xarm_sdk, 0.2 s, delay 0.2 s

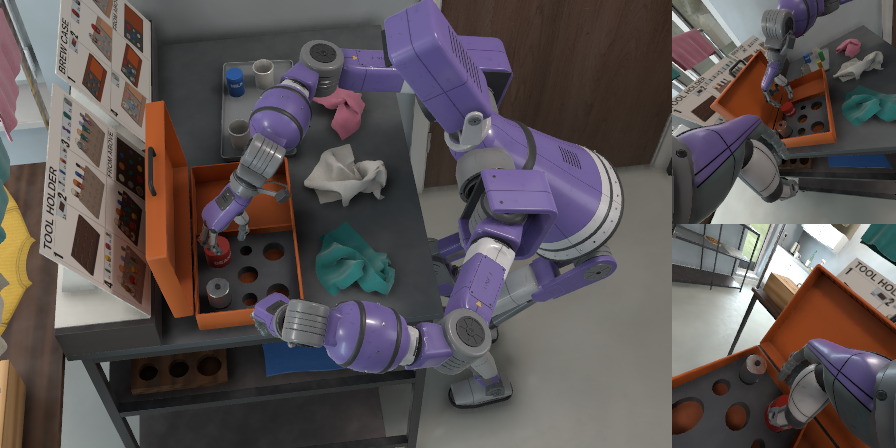R 633 110 918, 0 0 -100, 92 40 0, 40, tips 15 19 124, 24 73 125, 7 74 125, -10 41 66. L 538 374 982, 0 0 -100, -50 87 0, 32, tips 15 -23 124, 21 -70 126, 4 -70 125, -12 -70 122. Base. Camera 523 1233 2507, -6 -58 -81, -99 12 -2
right.set_servo_cartesian([632.6, 109.6, 917.6, 179.7, 0.0, 113.5])
right.set_gripper_position(352)
right.move_thumb(15.1, 18.9, 124.4)
right.move_index(23.5, 73.5, 125.5)
right.move_middle(6.6, 73.9, 125.2)
right.move_ring(-10.1, 40.6, 66.1)
left.set_servo_cartesian([537.9, 374.0, 981.9, 179.8, -0.1, -150.0])
left.set_gripper_position(280)
left.move_thumb(15.3, -23.4, 124.3)
left.move_index(21.3, -70.0, 125.8)
left.move_middle(3.8, -70.0, 125.3)
left.move_ring(-12.1, -70.3, 121.7)
base.move(0.0, 0.0, 0.0)

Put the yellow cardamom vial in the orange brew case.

right.set_servo_cartesian([606.6, 38.5, 915.3, 179.9, 0.1, 111.9])
right.set_gripper_position(337)
right.move_thumb(15.1, 20.2, 124.4)
right.move_index(23.5, 73.0, 125.4)
right.move_middle(6.6, 72.0, 124.7)
right.move_ring(-10.1, 39.6, 66.1)
left.set_servo_cartesian([537.9, 373.4, 982.1, 179.7, -0.1, -150.0])
left.set_gripper_position(279)
left.move_thumb(15.2, -23.6, 124.3)
left.move_middle(3.8, -69.8, 124.9)
left.move_ring(-12.5, -71.0, 121.7)
